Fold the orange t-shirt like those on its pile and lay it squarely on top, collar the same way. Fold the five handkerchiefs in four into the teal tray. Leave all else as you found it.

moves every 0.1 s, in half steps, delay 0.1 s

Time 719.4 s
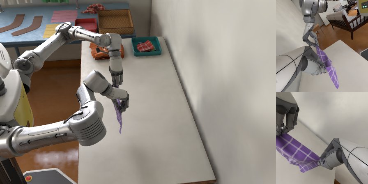C543 R485753493500600500598500522000t517544635i518558636m506548634r489551631e464680400 L476754539502600491478510597000t518454635i522442637m506447635r489449631e400720613

R465528494t503525489 L467526492504500500500t503474489e481500508
R471530493t503525489 L471530493t503474489e487502506
R477536495t503526489 L477536495502500500500t503474489e487508506
R481540494t503526489 L481540494t503474489
R490540497t503526489 L492540497t503474489
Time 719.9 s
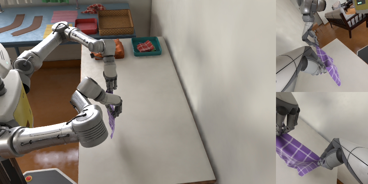C543 R477762492500600500598500522000t517544635i518558636m506548634r489551631e465684401 L469762537502600493478507597000t518454635i522442637m506447635r489449631e394720616

R500540498t503525489e511528509 L502540500t503474489
R512540499t503525489e511528505 L514538500t503474489
R522538501t503526489e511530505 L522536499t503474489
R526536501500500502500t503526489 L524534501500498500500t503474489
R526532501t503526489 L527532503t503474489
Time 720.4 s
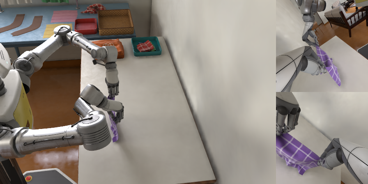C543 R481774493499600499598501522000t517544635i518558636m506548634r489551631e469693403 L473774538502600493478507597000t518454635i522442637m506447635r489449631e397727615

R528530501500500502500t503525489 L526530501t503474489
R531530502500500504500t503525489 L528528501502498500500t503474489
R531530502t503525489 L531530502502496500500t503474489
R531530502500500502500t503526489 L531530502t503474489
R531528502500500502500t503526489 L529530503500498498500t503474489
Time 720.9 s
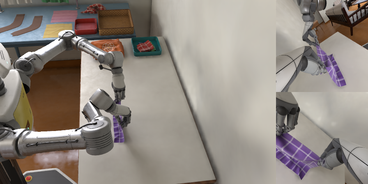C543 R489782494496600499598504522000t517544635i518558636m506548634r489551631e470699404 L480783539501600494476507597000t518454635i522442637m506447635r489449631e401732612

R530528500500500502500t503525489 L528528501500496498500t503474489
R528528501500500502500t503525489e505522505 L528528501t503474489
R528530501t503525489e504518514 L529528503t503474489
R531530502500500502500t503526489e504522514 L531530502502496500500t503474489
R532528502t503526489 L531530502t503474489
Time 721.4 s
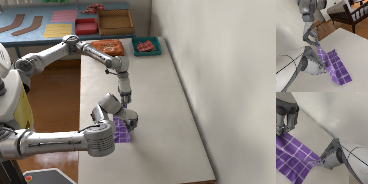C543 R497791495494600498597507522000t517544635i518558636m506548634r489551631e472705406 L489791540502600493474507596000t518454635i522442637m506447635r489449631e406738609

R531528502500500502500t503525489 L531528502500496498500t503474489
R531530502t503525489 L531526502500494498500t503474489
R531530502500500502500t503525489 L529528503t503474489e524514481
R531528502t503525489 L529528503502496498500t503474489
R532526502500500502500t503525489 L531526502502496498500t503474489
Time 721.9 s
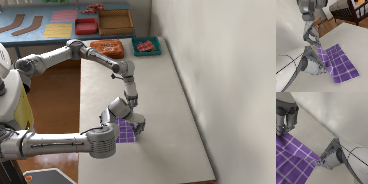C543 R507800496491600498597510522000t517544635i518558636m506548634r489551631e473712408 L498800541502600493470507595000t518454635i522442637m506447635r489449631e412743604

R532526502t503525489 L532526502500496500500t503474489
R534524502500500500500t503525489 L534524502500494500500t503474489
R534524502500500502500t503525489 L534522502t503474489
R534520502t503525489e501516522 L535520504502496498500t503474489
R537520504500500502500t503525489e501518524 L535520504502494498500t503474489
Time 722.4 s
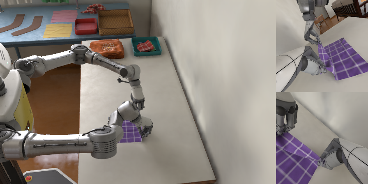C543 R516807497488599498597512522000t517544635i518558636m506548634r489551631e473718412 L508807543502600493467507594000t518454635i522442637m506447635r489449631e418747599

R537518504t503525489e499524526 L536520502t503474489
R539520503t503525489e499526528 L537518504502496500500t503474489
R541510503500502500500t503525489e497522529 L541508505502494500500t503474489
R538510501t503525489e498524531 L539510503t503474489
R539508503t503525489 L539508503500496498500t503474489
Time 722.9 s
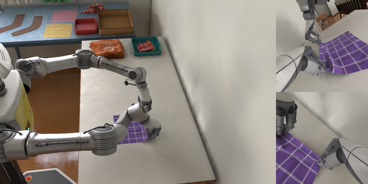C543 R527812499486599497597514522000t517544635i518558636m506548634r489551631e473723419 L519812544502600494463507592000t518454635i522442637m506447635r489449631e426750591

R541508503t503525489 L541506503500494498500t503474489
R541508503t503525489 L541508503502494498500t503474489
R541506503t503525489 L541506503t503474489
R536502502t503525489 L537500504502496500500t503474489
R527500503t503525489 L526498501t503474489
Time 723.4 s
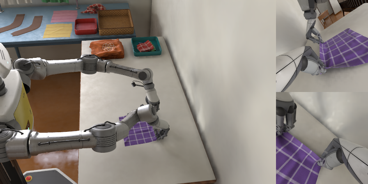C543 R540815500486599497597515522000t517544635i518558636m506548634r489551631e471730428 L532815546502600493459507591000t518454635i522442637m506447635r489449631e437751577

R514498500t503525489 L512498499t503474489
Rt503525489 L500498498t503474489
Rt503525489 Lt503474489
Rt503525489 L498496498t503474489
Rt503525489 Lt503474489
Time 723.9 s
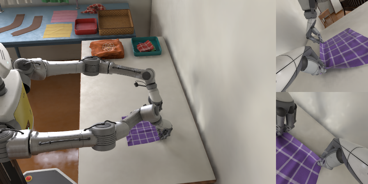C543 R542815501486599497597514522000t517544635i518558636m506548634r489551631e471731430 L534815546503600494458507591000t518454635i522442637m506447635r489449631e439750574

Rt503525489 Lt503474489
Rt503525489 Lt503474489
Rt503525489 Lt503474489
Rt503525489 Lt503474489
R496496497t503525489 L494496497t503474489
Rt503525489 Lt503474489
Rt503525489 L496496499t503474489
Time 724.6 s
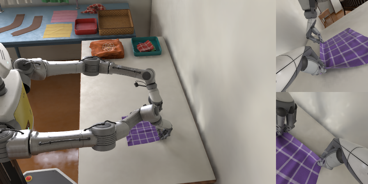C543 R542815501486599497597514522000t517544635i518558636m506548634r489551631e471731430 L534815546503600494458507591000t518454635i522442637m506447635r489449631e439750574

Rt503525489 Lt503474489
R498498496t503525489 Lt503474489
Rt503524490i503481493m500498498r500501500 Lt503475490m500505497r500499500
R501498496t500510495i505490497m501508501r500510501 L498496502t500490495i501507497m500496499r500490502
R506496497t498489499i505507499m501522502r500523502 L499496508502498500500t497512499i503488500m500485500r500477502
R510498499500500498500t496477500i503521500m501526502r500525500 L499496510t496525499i503479499m500474500r500475500
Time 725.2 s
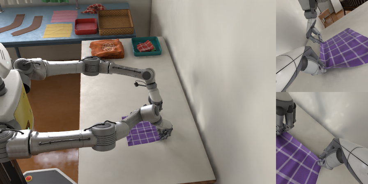C543 R543815501487599497597514522000t517544634i524557637m506555634r489561632e471731430 L534815547503600494458506590000t518455635i523441637m506442634r489439633e439750574

R512498501t496475500i501524499m500521501r500517499 L500496514502496500500t496526499i501477499m500476501r500483499
R512498501502500498500t497484500m500515500r500510498 L500496516502496500500t497517499i501485498m500486500r500490499
R512496499501500496500t499495500i500506499m500508500 L500496516502496500500t499506499i500495499
R514496498m500504500 L500494514502494502500
R514496500501500496500 L500494514502494502500t500499500
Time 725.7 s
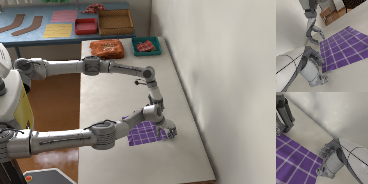C543 R547815501488599497597512522044t514521634i525580635m507581635r489581631e470733433 L535815551503600496455505589044t514479634i525420635m506419635r489420632e439749574

R512496501501500496500 L497494512502494500500
R512494499501500496500 L497494506502494500500
R508492499501500496500 L495490505502494502500
R504490498500500496500 L494488503504494501500
R502488498500500496500 L494486501504494500500
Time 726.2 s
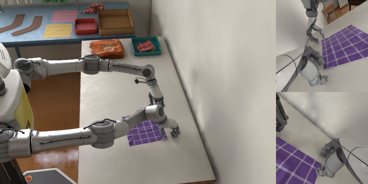C543 R551814502491600498597509522043t514521634i525580635m507581635r489581631e468735436 L535814555501600498450503586043t514478634i525420635m506419635r489419632e438748575

R502484498 L494482501502494500500e503486506
R501478496501500496500 L494480501500494502500e502486502
R500476496e500486502 L494480501502496502500
R498482496 L494484499502496500500
R496484499 L494486499
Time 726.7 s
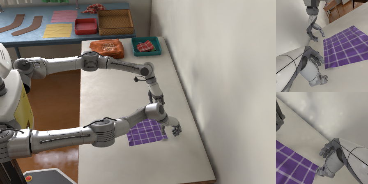C543 R553810502494600499597506522043t514521634i525580635m507581635r489581631e469732436 L534810555501600500446500584043t514478634i525420635m506419635r489419632e436746580

L494492499500498500500
R496496497502500498500
L498498496
R495498495500500500500
R494496497 L496496497500498500500
